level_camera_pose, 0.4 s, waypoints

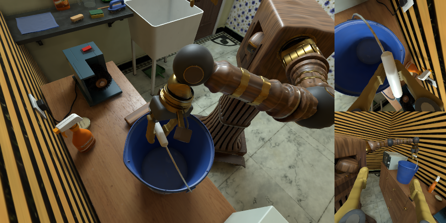R 199 326 861, 19 7 -98, -98 8 -19, 100. L 5 389 197, -27 94 -19, -86 -33 -39, 16. Camera 745, 7 82 57, 100 -8 0
R550581465519507402402508481100 L501597299473594481414467461016

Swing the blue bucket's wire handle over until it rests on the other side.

R550581465519507402402508482100 L492610294475595482412470462046
